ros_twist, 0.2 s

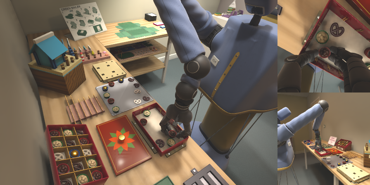R 521 216 30, 0 1 -100, 68 -73 -1, 31, tips 0 -27 177, 15 27 178, -15 25 178. Base. Camera 855 599 674, -26 -71 -65, -95 31 5

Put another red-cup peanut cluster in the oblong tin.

twist: {linear: {x: 0.000, y: 0.000, z: 0.000}, angular: {x: 0.00, y: 0.00, z: 0.00}}
gripper: {position: 0.033}
thumb: {thumb_x: 0.000, thumb_y: -0.034, thumb_z: 0.010}
index: {index_x: 0.000, index_y: 0.027, index_z: 0.009}
middle: {middle_x: 0.000, middle_y: 0.028, middle_z: 0.005}
cmd_vel: {linear: {x: 0.000, y: 0.000}, angular: {z: 0.00}}
